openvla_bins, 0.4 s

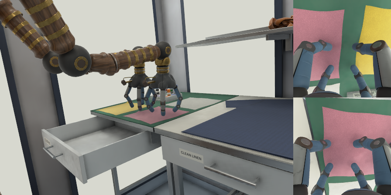R 83 55 1063, 4 97 25, 9 -26 96, 89, tips 0 -55 179, 54 0 179, 0 54 179, -54 0 178. L -30 40 1222, 4 97 26, -100 2 10, 83, tips 0 51 179, 51 0 179, 0 -51 179, -51 0 179. Base. Camera 1083, -11 -98 -17

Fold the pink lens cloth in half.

126 128 131 128 128 128 136 128 124 128 132 128 128 128 132 128 124 128 128 127 128 130 128 128 128 125 128 132 128 131 128 128 128 125 128 125 128 128 128 128 128
